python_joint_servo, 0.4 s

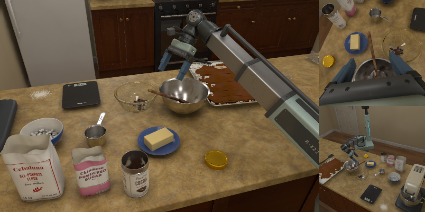R joints 23 112 137 149 39 -110 101, 764 -160 211, 19 56 -81, 94 -33 0, 94. Camera 356 668 682, 40 -72 -57, -87 -49 1
arm.servo_j([0.397, 1.958, 0.137, 0.149, 0.676, -1.915, 1.758])
arm.gripper.move(0.094)

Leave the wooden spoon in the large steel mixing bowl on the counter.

arm.servo_j([0.403, 1.967, 0.139, 0.151, 0.679, -1.927, 1.760])
